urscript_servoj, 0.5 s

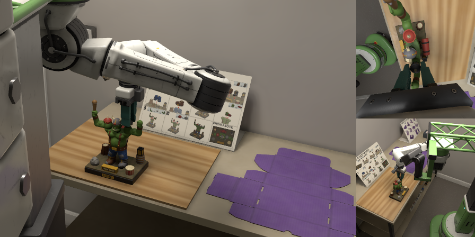R joints 92 74 -99 128 -108 93 -33, 603 -134 1046, 0 0 -100, 94 -34 0, 28. Torso joints 572. Base. Camera -626 -253 1651, 90 -3 -43, 0 -100 7
servoj([1.5996, 1.2833, -1.7211, 2.2316, -1.8897, 1.6284, -0.5763])
rq_move(178)
set_torso([0.572])
set_base([0.000, 0.000, 0.0000])

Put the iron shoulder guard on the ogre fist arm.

servoj([1.6034, 1.2711, -1.7478, 2.2207, -1.9162, 1.6123, -0.5831])
rq_move(188)
